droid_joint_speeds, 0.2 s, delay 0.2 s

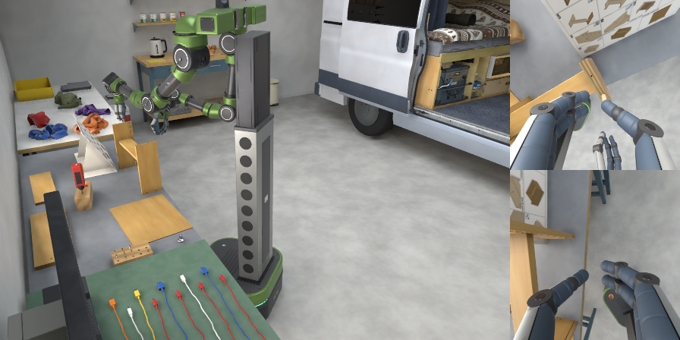R joints 0 -1 106 40 -70 115, 551 -143 212, 27 8 -96, -49 -85 -21, 17, tips 0 -18 145, 12 17 147, -12 17 146. L joints -17 43 62 32 -80 128, 704 -31 318, 0 -1 -100, 34 -94 1, 17, tips 0 18 145, 12 -16 146, -12 -16 147. Torso joints 750. Base. Camera -811 1781 1045, 33 -84 -43, -93 -36 -1

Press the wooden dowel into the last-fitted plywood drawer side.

[0.00, 0.01, -0.01, 0.00, 0.00, 0.00, 0.86, 0.000, 0.000, 0.000, 0.000, 0.000, 0.000, 0.000, 0.000, 0.000, 0.00, 0.00, -0.11, 0.01, 0.09, -0.06, 0.86, 0.000, 0.000, 0.000, 0.000, 0.000, 0.000, 0.000, 0.000, 0.000, -0.001, 0.000, 0.000, 0.00]
